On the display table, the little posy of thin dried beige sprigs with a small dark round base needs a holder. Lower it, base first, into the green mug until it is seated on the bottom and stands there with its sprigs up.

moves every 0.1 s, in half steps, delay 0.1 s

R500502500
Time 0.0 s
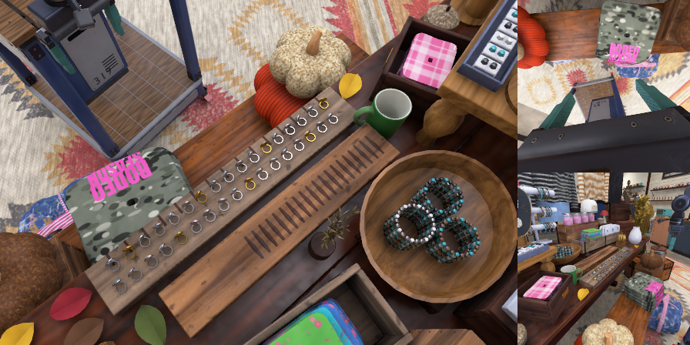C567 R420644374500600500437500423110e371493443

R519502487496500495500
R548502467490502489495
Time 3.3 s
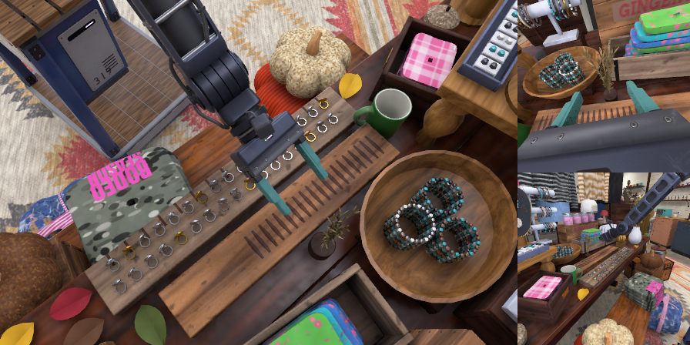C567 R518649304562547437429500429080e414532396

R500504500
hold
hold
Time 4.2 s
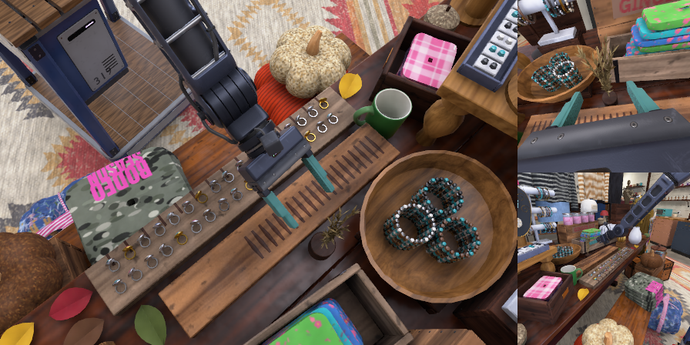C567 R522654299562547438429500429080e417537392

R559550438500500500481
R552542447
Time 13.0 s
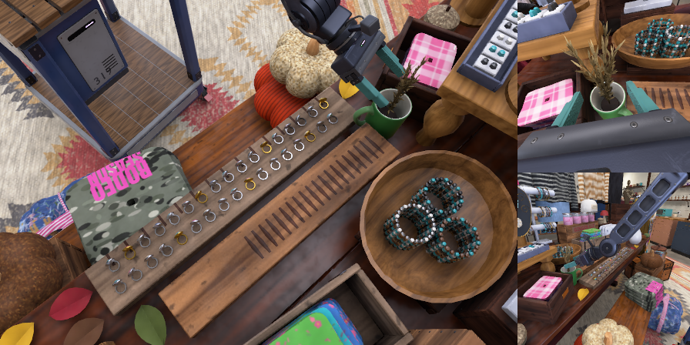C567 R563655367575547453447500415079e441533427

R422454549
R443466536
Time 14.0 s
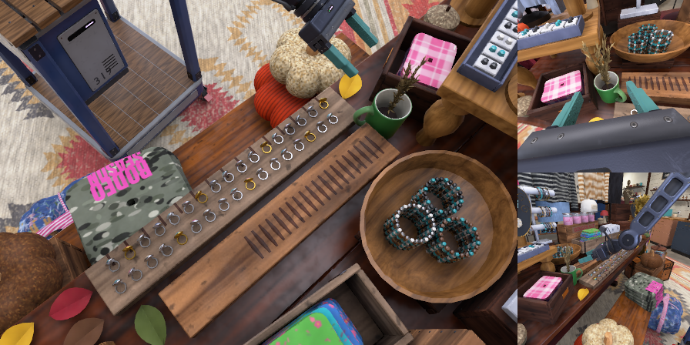C567 R550647375575547453447500415079e432524431

hold
hold
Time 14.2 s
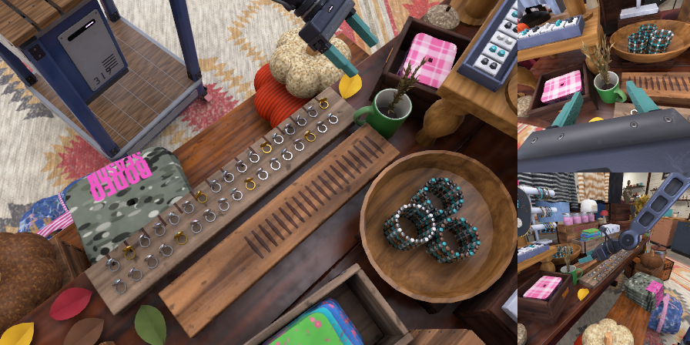C567 R550647375575547453447500415079e432524431

hold
hold
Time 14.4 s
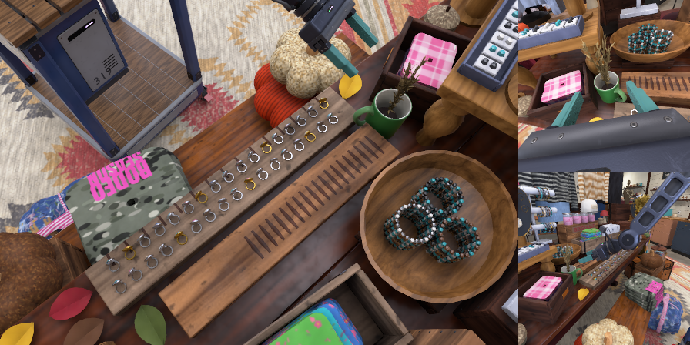C567 R550647375575547453447500415079e432524431

done
